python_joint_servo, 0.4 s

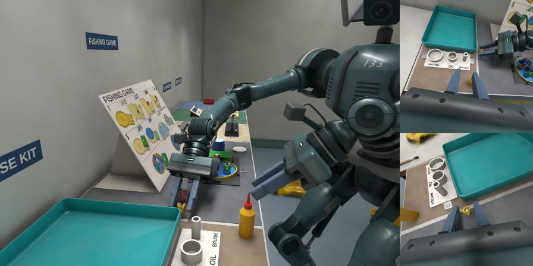R joints 74 9 -86 58 -97 35 -9, 645 76 30, 43 60 -68, 81 -58 0, 33. L joints 115 64 -125 114 -106 30 28, 535 224 138, 62 -39 -68, -53 -85 0, 26. Torso joints 310. Base. Camera 770 595 374, -29 -91 -30, -95 30 1
right.servo_j([1.284, 0.164, -1.508, 1.013, -1.699, 0.614, -0.163])
right.gripper.move(0.033)
left.servo_j([2.005, 1.123, -2.174, 1.998, -1.853, 0.526, 0.488])
left.gripper.move(0.026)
torso.move(0.310)
base.move(0.000, 0.000, 0.000)

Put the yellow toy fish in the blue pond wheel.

right.servo_j([1.284, 0.163, -1.508, 1.010, -1.699, 0.612, -0.163])
right.gripper.move(0.010)
